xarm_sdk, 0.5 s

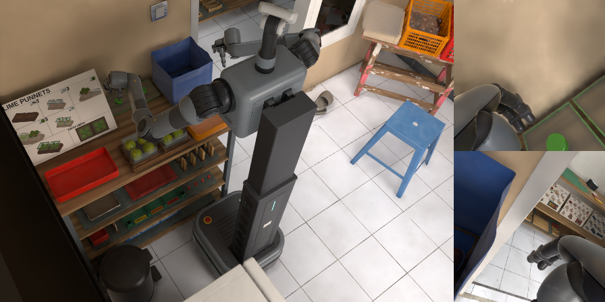R 574 -206 138, -8 3 -100, 96 -28 -9, 96, tips 17 -13 122, 29 104 124, 6 107 125, -13 40 67. L 665 330 93, -1 -1 -100, -100 -3 1, 50, tips 17 -13 123, 27 -80 124, 6 -80 124, -13 -40 67. Base. Camera -754 814 1726, 43 -37 -82, -57 -82 7
right.set_servo_cartesian([574.4, -206.1, 137.7, -174.9, -0.1, 73.8])
right.set_gripper_position(850)
right.move_thumb(17.3, -12.8, 121.9)
right.move_index(28.9, 104.1, 124.2)
right.move_middle(5.6, 106.6, 125.1)
right.move_ring(-13.1, 40.2, 66.5)
left.set_servo_cartesian([664.6, 329.9, 92.8, 179.4, -0.7, -88.5])
left.set_gripper_position(443)
left.move_thumb(16.6, -13.4, 123.3)
left.move_index(26.6, -80.1, 124.3)
left.move_middle(5.6, -79.7, 124.1)
left.move_ring(-13.1, -40.3, 66.7)
base.move(0.0, 0.0, 0.0)

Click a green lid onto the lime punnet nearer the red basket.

right.set_servo_cartesian([573.7, -206.4, 138.0, -174.9, -0.1, 73.8])
right.move_thumb(17.0, -12.1, 122.2)
right.move_index(28.8, 106.1, 124.0)
right.move_middle(5.6, 106.0, 125.0)
right.move_ring(-13.2, 40.2, 66.6)
left.set_servo_cartesian([674.5, 333.3, 88.5, 180.5, -0.5, -89.9])
left.move_thumb(16.5, -13.6, 123.3)
left.move_index(26.4, -79.4, 124.3)
left.move_middle(5.6, -79.8, 124.2)
left.move_ring(-13.2, -40.2, 66.3)
base.move(0.1, 0.0, 0.0)
